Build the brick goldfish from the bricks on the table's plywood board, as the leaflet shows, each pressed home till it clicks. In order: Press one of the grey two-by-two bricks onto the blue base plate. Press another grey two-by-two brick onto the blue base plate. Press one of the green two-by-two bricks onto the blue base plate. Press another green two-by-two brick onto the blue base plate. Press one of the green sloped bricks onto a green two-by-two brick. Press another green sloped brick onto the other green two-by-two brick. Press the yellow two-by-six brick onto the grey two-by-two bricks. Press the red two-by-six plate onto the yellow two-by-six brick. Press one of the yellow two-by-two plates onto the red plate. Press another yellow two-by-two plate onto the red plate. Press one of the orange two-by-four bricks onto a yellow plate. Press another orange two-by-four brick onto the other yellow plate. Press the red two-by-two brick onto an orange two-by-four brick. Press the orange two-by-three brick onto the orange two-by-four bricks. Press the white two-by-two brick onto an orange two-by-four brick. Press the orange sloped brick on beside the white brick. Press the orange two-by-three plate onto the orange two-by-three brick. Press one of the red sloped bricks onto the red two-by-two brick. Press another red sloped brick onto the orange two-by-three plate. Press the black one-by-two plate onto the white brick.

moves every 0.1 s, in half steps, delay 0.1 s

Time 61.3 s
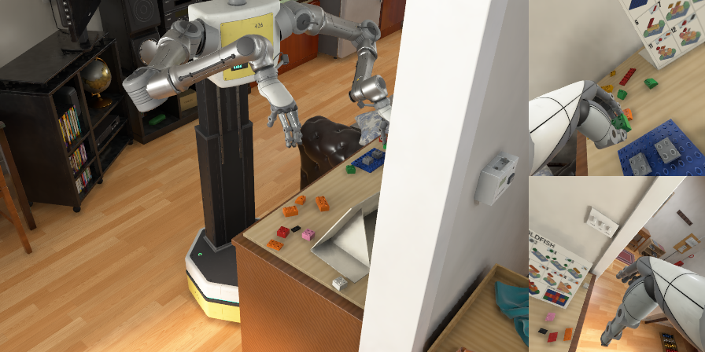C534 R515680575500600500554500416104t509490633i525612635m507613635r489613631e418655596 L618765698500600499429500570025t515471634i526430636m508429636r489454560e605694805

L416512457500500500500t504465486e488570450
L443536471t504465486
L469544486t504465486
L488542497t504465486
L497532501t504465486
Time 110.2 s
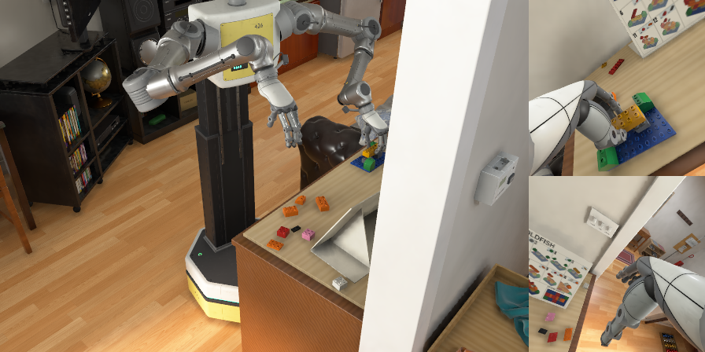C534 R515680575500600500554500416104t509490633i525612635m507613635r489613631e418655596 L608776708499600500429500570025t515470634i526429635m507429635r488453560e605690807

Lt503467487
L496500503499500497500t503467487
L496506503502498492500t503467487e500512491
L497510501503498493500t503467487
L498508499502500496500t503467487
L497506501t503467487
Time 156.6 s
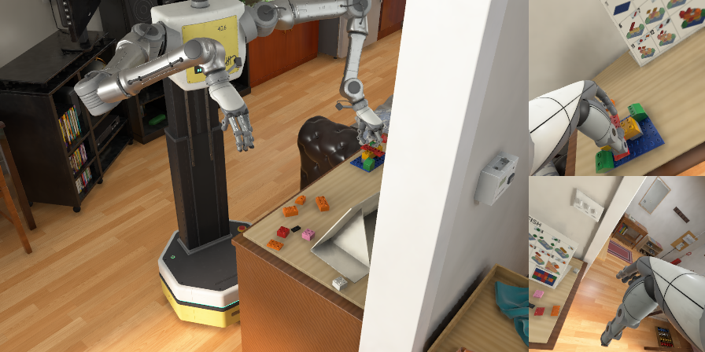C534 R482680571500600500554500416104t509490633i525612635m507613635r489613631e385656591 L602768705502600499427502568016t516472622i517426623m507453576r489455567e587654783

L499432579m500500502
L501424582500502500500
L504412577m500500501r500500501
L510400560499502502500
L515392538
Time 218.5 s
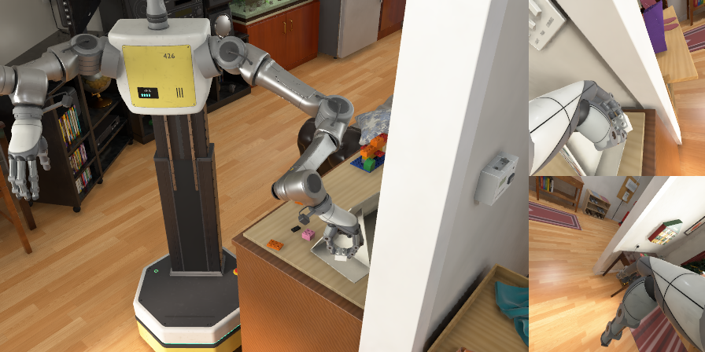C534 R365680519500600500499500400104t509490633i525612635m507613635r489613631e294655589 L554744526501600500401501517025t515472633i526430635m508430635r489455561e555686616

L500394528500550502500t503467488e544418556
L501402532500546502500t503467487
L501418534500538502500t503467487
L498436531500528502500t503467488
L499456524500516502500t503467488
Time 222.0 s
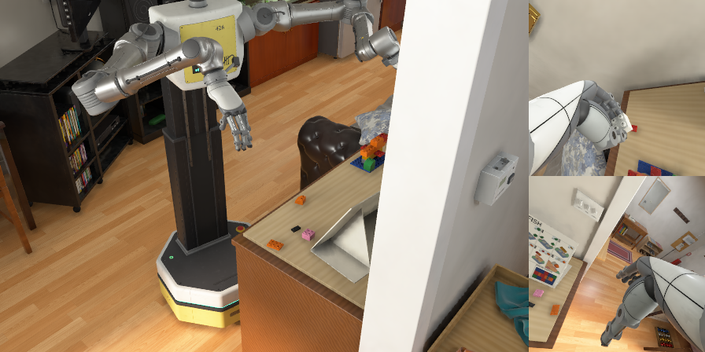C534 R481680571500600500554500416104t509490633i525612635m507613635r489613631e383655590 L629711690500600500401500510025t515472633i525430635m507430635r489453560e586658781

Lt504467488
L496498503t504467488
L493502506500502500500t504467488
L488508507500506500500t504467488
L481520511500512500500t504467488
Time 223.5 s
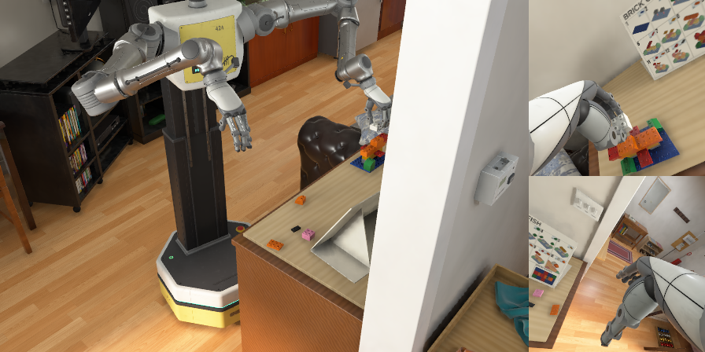C534 R481680571500600500554500416104t509490633i525612635m507613635r489613631e383656590 L606748704500600501425500566025t515472634i525430635m507430635r489453560e578656799

L490558506t504467488e497554501
L495538502t504467488e500538496
L496522500t504467488m498517493e499528497
L497510501t504467488e500518496
Lt504467488e501506498
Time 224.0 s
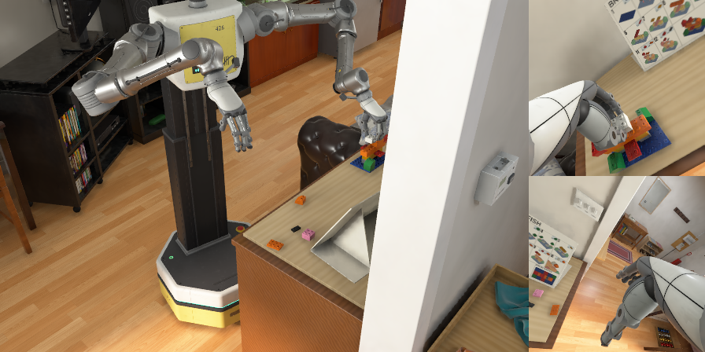C534 R481680570500600500554500416104t509490633i525612635m507613635r489613631e384656590 L604761705499600500428499569025t515472634i526430635m506430635r489453560e577668801

L497500501t503467487m499516493
Lt503467487
Lt503467488
Lt503467488i498517494
Lt503467488
L496496503t503467488
Lt503467488
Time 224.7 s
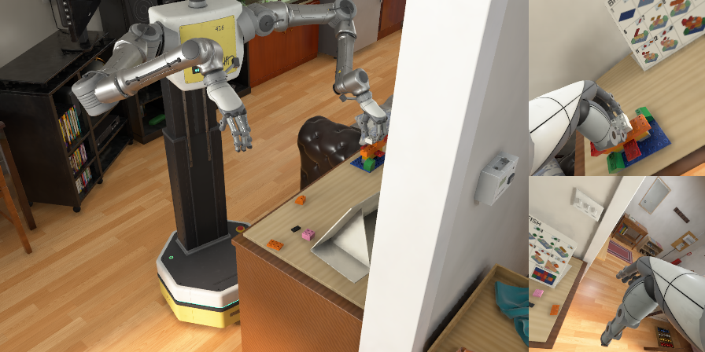C534 R481680570500600500554500416104t509490633i525612635m507613635r489613631e384656590 L604761705499600500428499569025t515472634i526430635m505430635r489453560e577669800

L499502502498502499500t503467488
L501510503496502498500t503467488
L500514504t503467488
L498514504t503467488
L499514502t502467488
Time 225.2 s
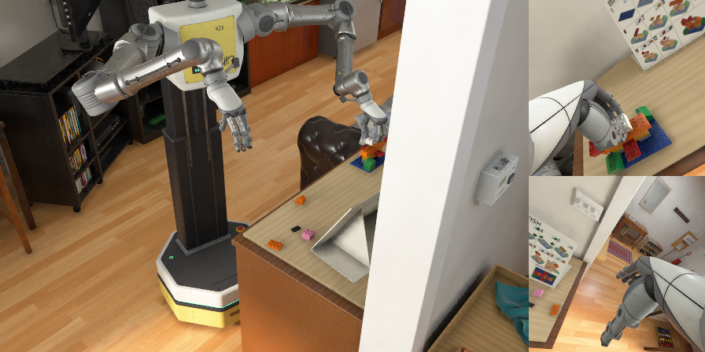C534 R481680571500600500554500416104t509490633i525612635m507613635r489613631e384656590 L604763705500600499428501570025t515472634i526430635m505430635r489453560e576670801

L499512502t502467488
L499510502t502467488
L496508503t502467488
L496504503t502467488
L497504501t502467488
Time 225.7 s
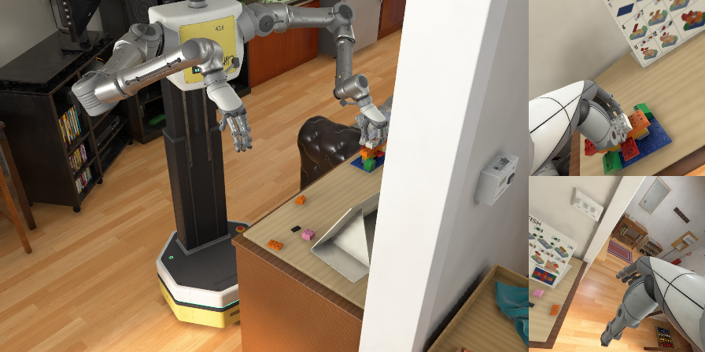C534 R481680570500600500554500416104t509490633i525612635m507613635r489613631e384656590 L605767705500600499428501570025t515472634i526430635m505430635r489453560e576674801

L497506501t502467488
L497508501t502467488m501515494
L497512501t502467488
L497516501t502467488
L497516501t502467488m499516494
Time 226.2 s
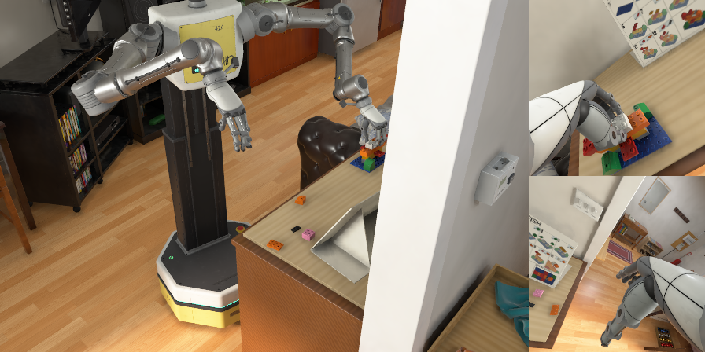C534 R480680571500600500554500416104t509490633i525612635m507613635r489613631e384656590 L605768705500600499428501570025t515472634i526430635m507430635r489453560e576675801

L497518501t502467488
L497518501500500500500t502467488
Lt504466488
Lt504466488
L496518503t504466488
L496516503t502474492i498512497m500512496
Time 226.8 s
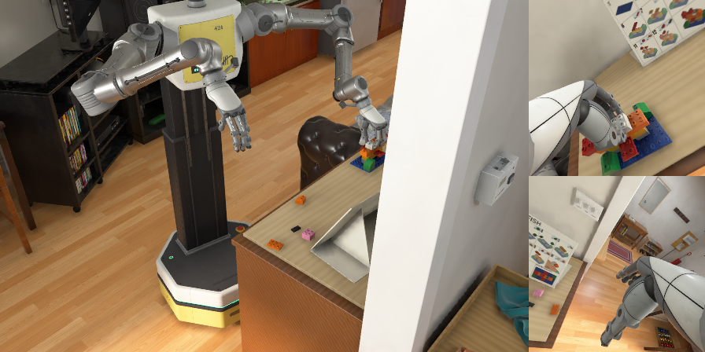C534 R480680571500600500554500416104t509490633i525612635m507613635r489613631e384656590 L605768705501600499428502570025t515472634i526431635m506430635r489453560e575677801

L496508503t501491498i499504499m500504499
L497500501t500501500i500499500m499500500
L497498501m499500500
L496496503m500499500
L496494503t500499500i500499500
L496492503t500501500i500497500m500497500
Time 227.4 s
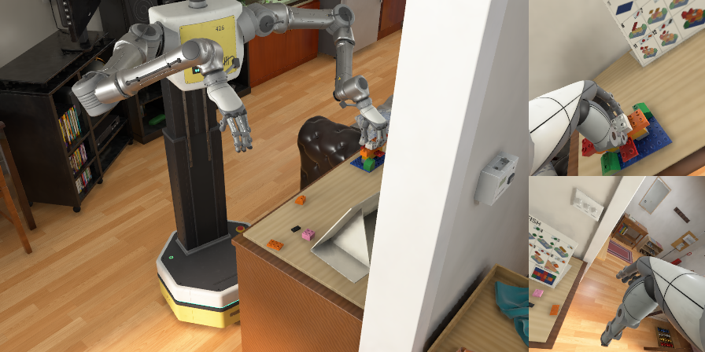C534 R481680570500600500554500416104t509490633i525612635m507613635r489613631e384656590 L605768705500600499428501570030t514475634i526429635m506429635r489453560e575676801

L497486501t499504500i500493500m500493500r500501503
L496478500t500502500i500497500m500496500r500502505
L496462498t500503500i500495500m501495500r500503507
L493450497500502500500t499504500i500494500m500495500r500502506e511454492
L474444481500512500500m500495500r500501505
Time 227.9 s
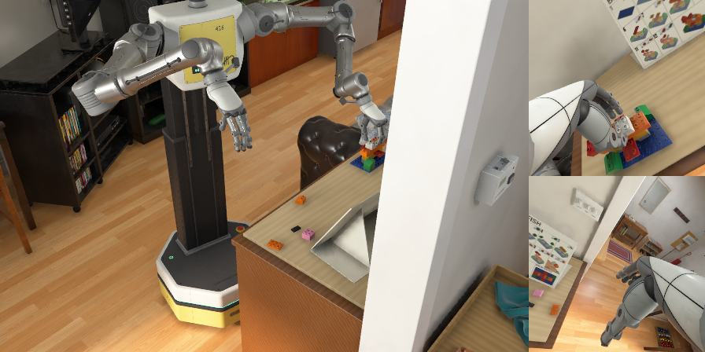C534 R481680571500600500554500416104t509490633i525612635m507613635r489613631e384656590 L605763705501600499428501570038t514478634i526423635m506423635r489455565e576671802

L453446463500522500500t500502500
L434462442500532500500r500500502
L418480426500540500500
L410494420502544501500
L408500419502546501500
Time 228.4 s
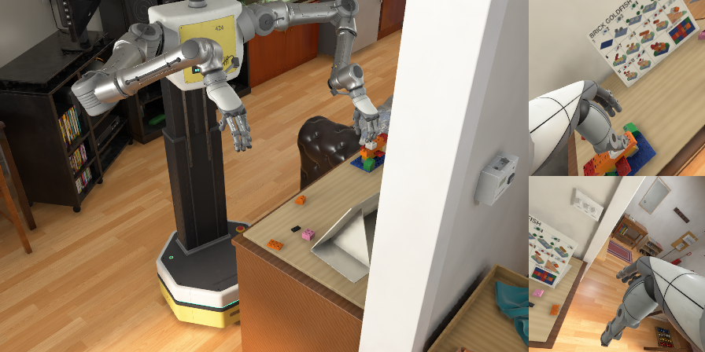C534 R481680571500600500554500416104t509490633i525612635m507613635r489613631e384655590 L591753693501600499446501584047t513481634i526418635m506418635r489456571e579667797

L408504419499548502500
L406506418499548502500e521546423
L408508419500546500500e520542415
L408510419500546500500
L408512419499544502500
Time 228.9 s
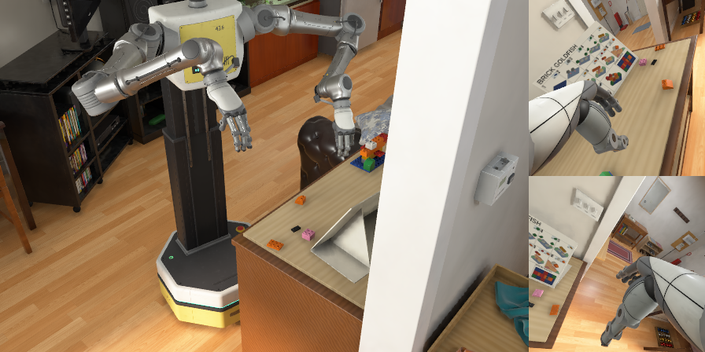C534 R481680571500600500554500416104t509490633i525612635m507613635r489613631e384655590 L566755670500600500488500599047t513481634i526418635m506418635r489456571e585680778

L409516417499544502500
L408520419500544500500
L410524420500542500500
L419538429499534502500
L433550444499526502500
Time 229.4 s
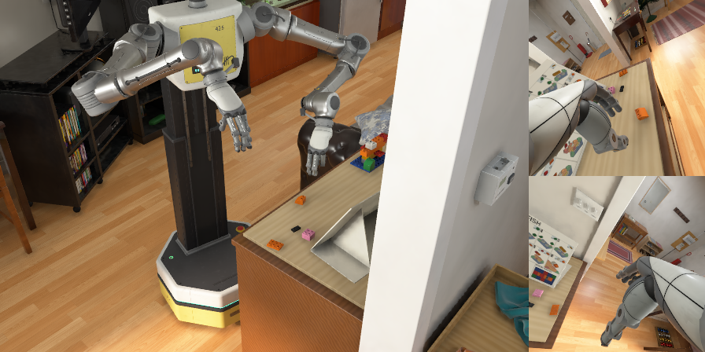C534 R481680570500600500554500416104t509490633i525612635m507613635r489613631e383655590 L542760648500600501529499596047t513481634i526418635m506418635r489456571e585690750

L460556468498516499500
L484554488
L496540500
L500524504499498502500
L500514504
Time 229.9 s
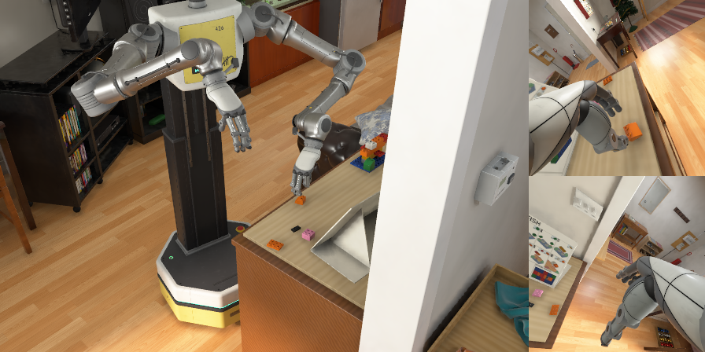C534 R480680570500600500554500416104t509490633i525612635m507613635r489613631e383655590 L532774639501600500542500591047t513481634i526418635m506418635r489456571e580700738

hold
hold
hold
L499500502
hold
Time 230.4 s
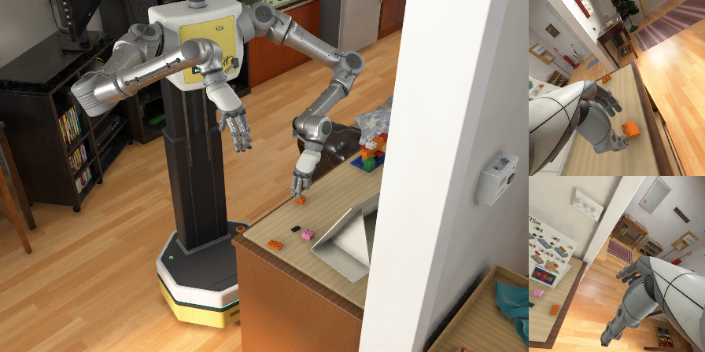C534 R480680570500600500554500416104t509490633i525612635m507613635r489613631e383655590 L532776639500600500541500591047t513481634i526418635m506418635r489456571e580702738

L499500502
L499508502
L499520502
L501530503
L500534504t500498500i500501500m500501500e490516493
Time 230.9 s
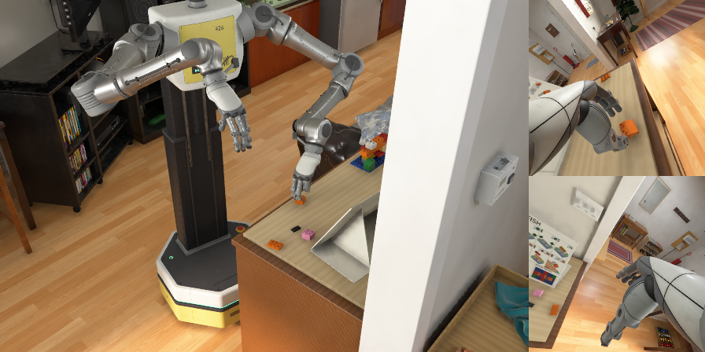C534 R480680570500600500554500416104t509490633i525612635m507613635r489613631e383655590 L532778639500600500541500591047t513481634i526418635m506418635r489456571e579703738

L498532504t501495500i500505500m500505500e490514493
L496524503e492514494
L499514502t501496500i500504500m500505500e494510495
L499506502t501497500i500504500m500505500e497504496
L500502500t500497500i500504500m500505500e498500495
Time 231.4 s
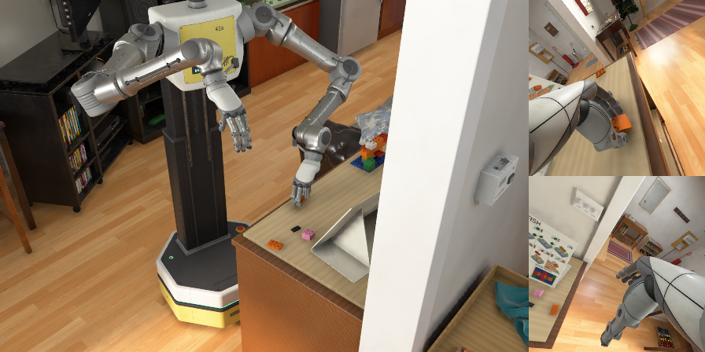C534 R480680570500600500554500416104t509490633i525612635m507613635r489613631e383656590 L532786639500600500541500591037t514476634i526423635m506423635r489456571e577707738

Lt500497500i500504500m500505500e498500495
L499498502t500497500i500504500m500505500
Lt500501500i500504500m501500500
Li500504500m500499500
Lt501494499i499502500m500504499
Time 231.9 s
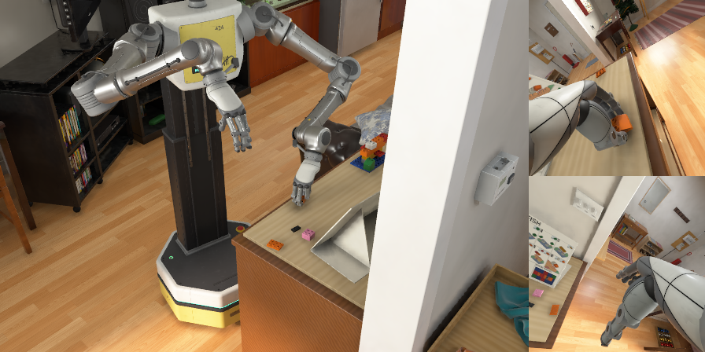C534 R480680570500600500554500416104t509490633i525612635m507613635r489613631e383655590 L532786639500600500541500591030t514475634i526429635m507428635r489456571e576707738

L501498503t502479495i498507498m499510497r500500498
Lt504467489i498513495m499515494r500500497
L501498503t504465487i498516494m499517493r500500497
Lt503466487i498517494r500500497
Lt503467488r500500497
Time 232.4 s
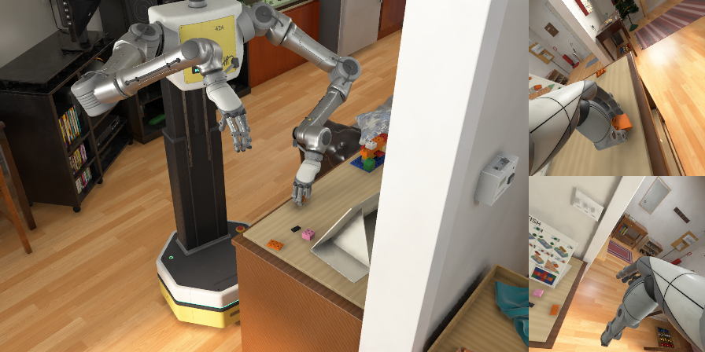C534 R481680570500600500554500416104t509490633i525612635m507613635r489613631e383655590 L532786639500600500541500591025t515471634i525430635m506430635r489456568e577707738

Lt503467487m500518492r500500497
L499494502t503467487r500499497
L499488502t503467487r500499497
L500476504t503467488r500499497
L504460506498498499500t503467488
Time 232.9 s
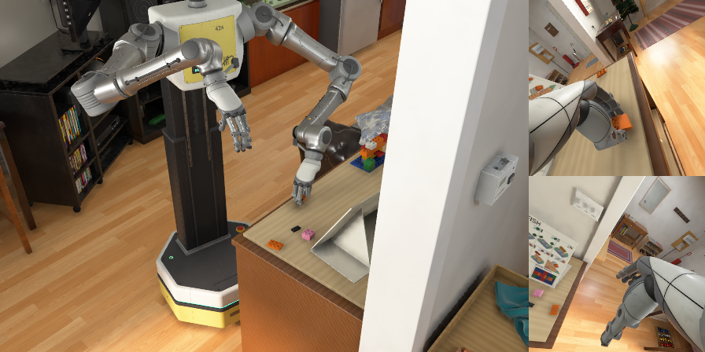C534 R481680570500600500554500416104t509490633i525612635m507613635r489613631e383655590 L532785639500600500541500591025t515471634i526430635m507430635r489455563e577706738

L513448515498492499500t503467487r500499498
L527442528500484500500t503467487
L545442545502474501500t503467487r499499499
L562448560500466500500t503467488
L573454570500460500500t503467488e513468586
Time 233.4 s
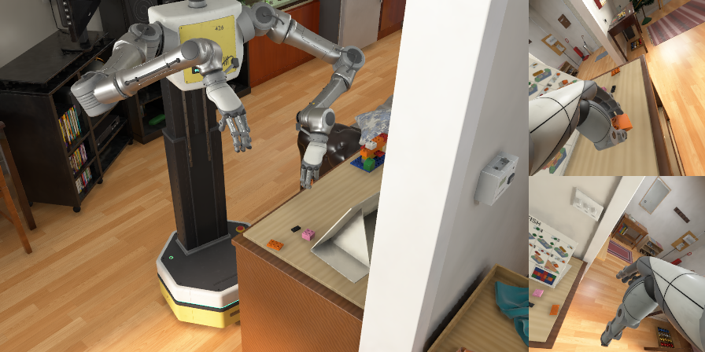C534 R480680570500600500554500416104t509490633i525612635m507613635r489613631e383655590 L541771647500600500527500596025t515471634i526430635m507430635r489454560e581700748

L578458574500456500500t503467487e510462587
L580460575500456500500t503467487e504462586
L581462576500456500500t503467487
L581464576500454500500t503467488
L582468579501452498500t503467488
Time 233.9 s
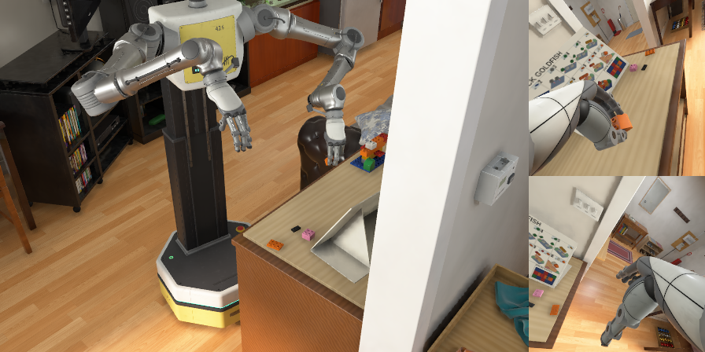C534 R481680570500600500554500416104t509490633i525612635m507613635r489613631e383655590 L562759666500600499486501599025t515471634i526430635m507430635r488454560e583690773

L582470579501454498500t503467487
L582472579500454500500t503467487
L584474579500454500500t502467488e491438551
L586478580501456498500t502467488
L580492575501460498500t502467487
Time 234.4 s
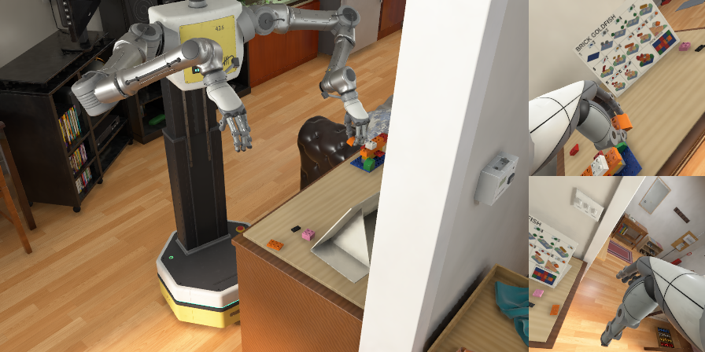C534 R481680571500600500554500416104t509490633i525612635m507613635r489613631e383656590 L585751687500600498446501584025t515471634i526430635m507430635r488454560e580675792

L569514565501466498500t502467487
L549532547501478498500t502467488
L523544526501490498500t502467488
L506542510t502467488i498516495
L499530502t502467488
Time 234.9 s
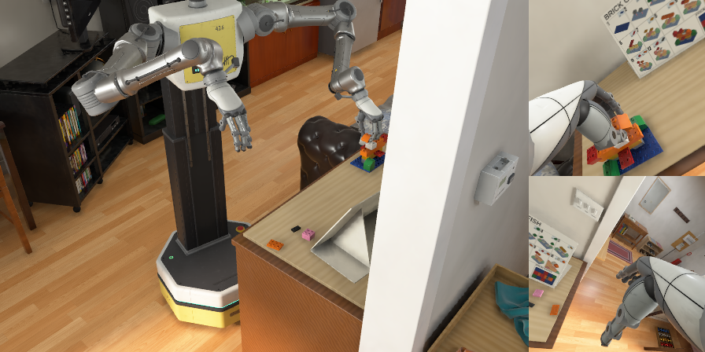C534 R481680571500600500554500416104t509490633i525612635m507613635r489613631e383656590 L599758700501600499429501571025t515471634i526430635m507430635r488454560e577671800

L496516500t502467488
L496506503t502467488
L496500503t502467488
Lt502467488
Lt502467488
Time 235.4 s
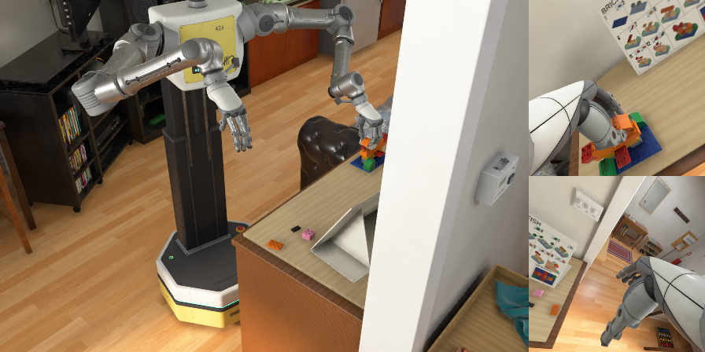C534 R481680571500600500554500416104t509490633i525612635m507613635r489613631e384655590 L599762700501600499429502571025t515471634i526430635m508430635r488454560e576675800

Lt502467488
Lt502467488
L497498501t502467488
Lt502467488
L497498501t502467488
Lt502467488
L496498500t502467488
Lt502467488
Lt502467488
Lt502467488
Lt502467488
Lt502467488
L497502501502496501500t502467488
L497508501503494499500t502467488
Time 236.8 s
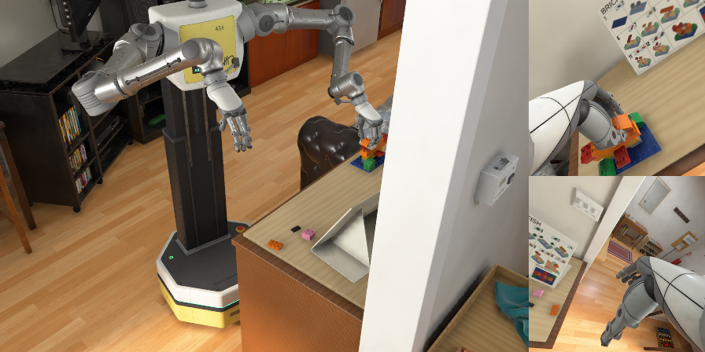C534 R481680571500600500554500416104t509490633i525612635m507613635r489613631e384656590 L599762700501600499429502571025t515471634i526430635m508430635r488454560e576676800

L497514501503496499500t502467488
L499514502t502467488
L499514502t502467488
L498512504t502467488
L498508504t502467488
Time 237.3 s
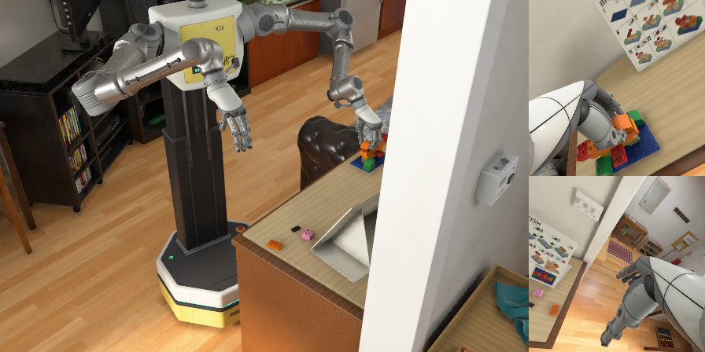C534 R481680570500600500554500416104t509490633i525612635m507613635r489613631e384655590 L599765700501600501427500569025t515471634i526430635m508430635r488454560e576680799

L499506502t502467488
L497506501t502467488
L497504501t502467488
L497506501t502467488
L496508503t502467488e501508494
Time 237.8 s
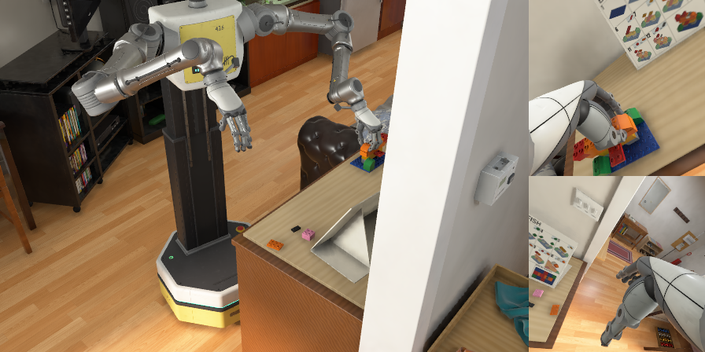C534 R481680570500600500554500416104t509490633i525612635m507613635r489613631e383656590 L599768700501600501427500569025t515471634i526430635m508430635r488454560e575682799

L496510503t502467488e502508492
L497514501t502467488
L497516501t502467488
L496516503t502467487
Lt502467487
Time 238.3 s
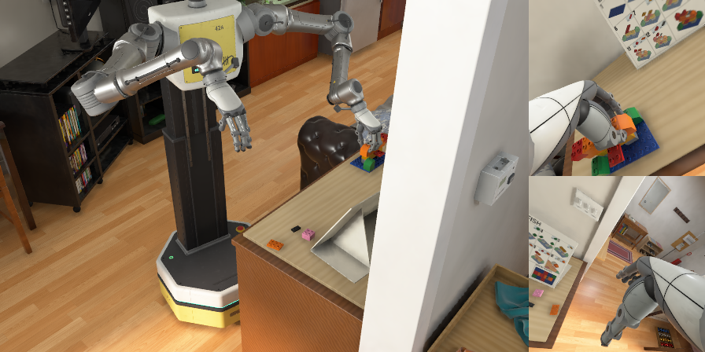C534 R480680571500600500554500416104t509490633i525612635m507613635r489613631e384656590 L599769700502600501427501569025t515472634i526430635m508430635r488454560e575682798

Lt504466487m498517493
Lt504466487
Lt504466487
L498514504t502474492i498512496m500513495
L499506502t501491498i499504499m500505499
L497498501t500501500i500499500m500499500
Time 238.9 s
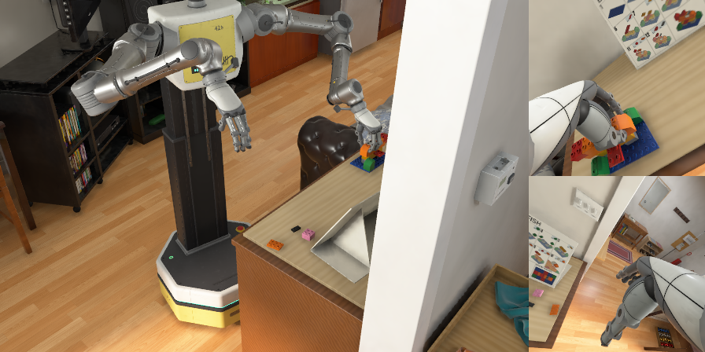C534 R480680570500600500554500416104t509490633i525612635m507613635r489613631e384656590 L599769700502600500428501569025t515472633i526430635m506430635r488454560e575683798

L497498501
L497496501
L497492501t500499500i500499500
L497490501t500501500i500497500m500498500
L497488501t499505500i500493500m500493500r500501503
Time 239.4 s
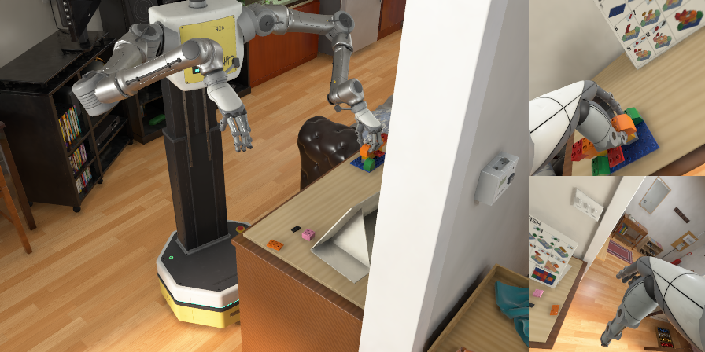C534 R481680570500600500554500416104t509490633i525612635m507613635r489613631e383656590 L599769700501600501427500569030t514475634i526428635m506428635r488454560e576682798

L497482501t499506500i500493500m500491500r500501506
L496470498t499504500i500495500m500494500
L492462494500498500500t500501500r501501506
L478460476t500499500r501501505
L466464460500498500500
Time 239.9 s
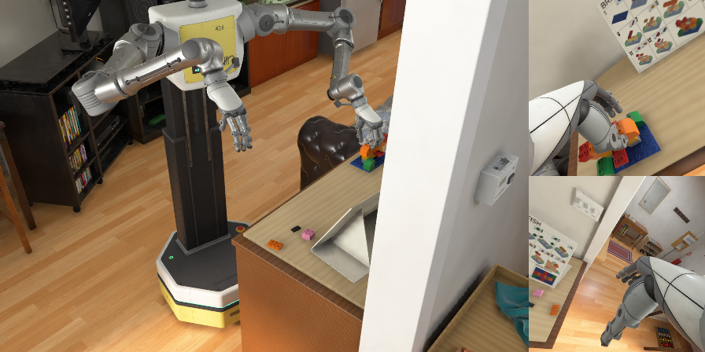C534 R481680570500600500554500416104t509490633i525612635m507613635r489613631e384655590 L599763699501600501427501568043t514480634i526420635m507420635r489455567e576678799

L461466455500498500500r500501502
L463470461500498500500
L471476473e510510474
L481484484
L492490494
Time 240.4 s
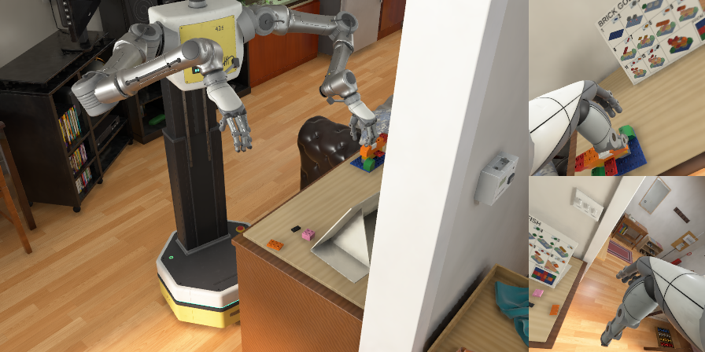C534 R481680570500600500554500416104t509490633i525612635m507613635r489613631e384656590 L590755689501600500426501567043t514479634i526420635m507420635r489457571e579681792

hold
hold
hold
Lt500501501i500498501m500501500
Lt499507501i498490502m499510496
Lt497518502i496479502m499524478
